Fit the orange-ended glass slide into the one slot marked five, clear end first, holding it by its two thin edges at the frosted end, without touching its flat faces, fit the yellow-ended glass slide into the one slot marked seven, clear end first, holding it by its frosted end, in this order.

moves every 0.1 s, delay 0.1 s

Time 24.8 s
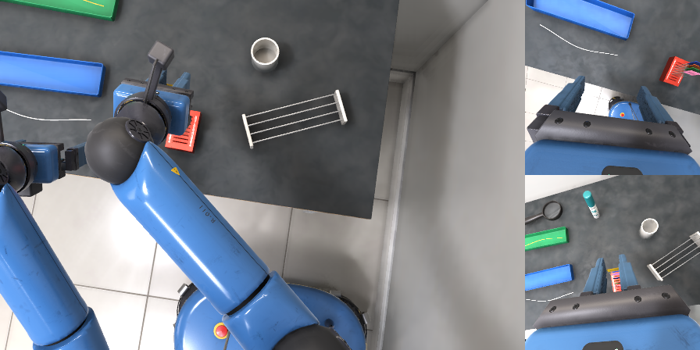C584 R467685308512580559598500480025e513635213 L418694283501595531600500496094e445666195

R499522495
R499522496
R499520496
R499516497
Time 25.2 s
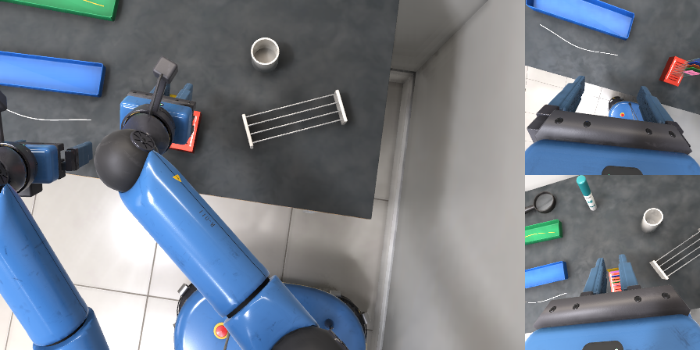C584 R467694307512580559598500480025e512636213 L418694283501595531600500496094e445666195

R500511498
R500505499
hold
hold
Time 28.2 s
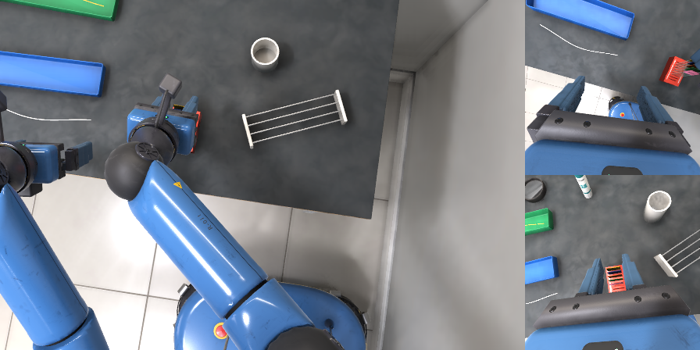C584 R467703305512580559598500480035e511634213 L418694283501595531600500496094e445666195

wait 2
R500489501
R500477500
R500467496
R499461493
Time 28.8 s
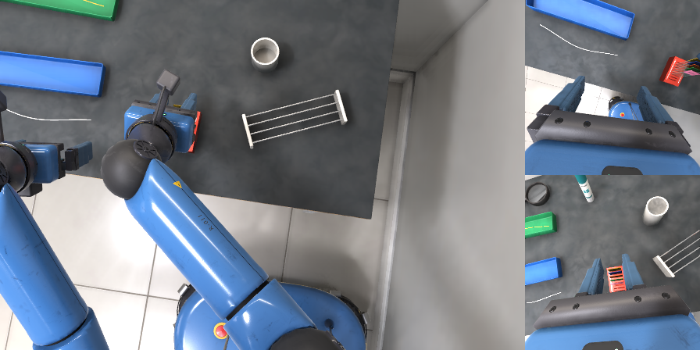C584 R467696305512580559598500480035e513638211 L418694283501595531600500496094e445666195

R498459491
R498460489
R498466490
R498475492
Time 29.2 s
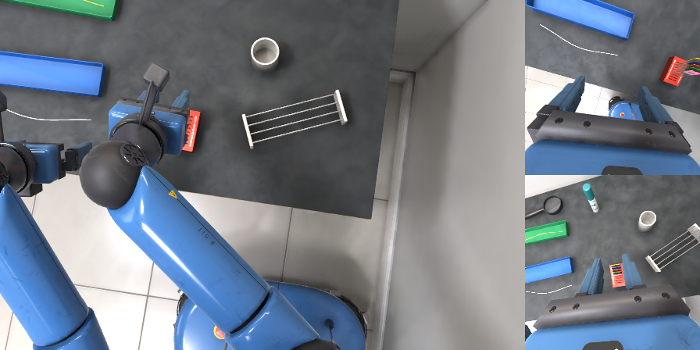C584 R466681301511580559598501480035e514640208 L418694283501595531600500496094e445666195

R499486496
hold
hold
hold
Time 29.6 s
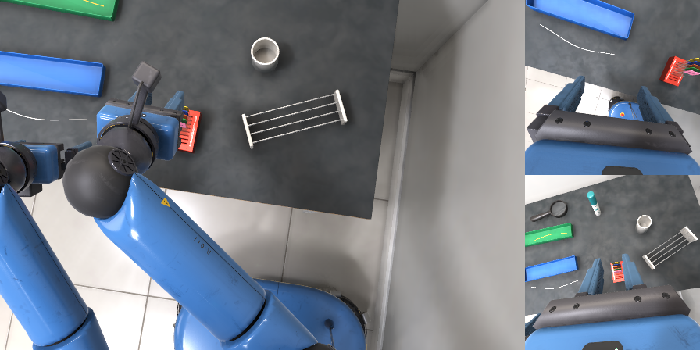C584 R465674299512580559598500480035e513640207 L418694283501595531600500496094e445666195

hold
hold
hold
hold
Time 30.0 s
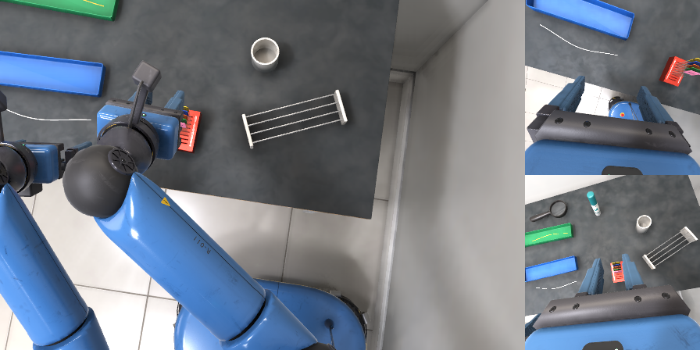C584 R465674299512580559598500480035e513640207 L418694283501595531600500496094e445666195

hold
hold
hold
hold
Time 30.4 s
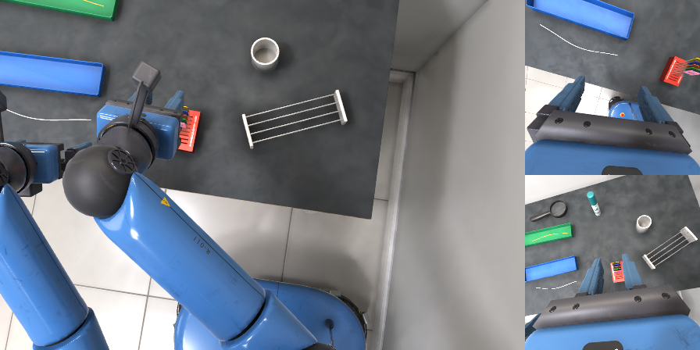C584 R465674299512580559598500480035e513640207 L418694283501595531600500496094e445666195

done
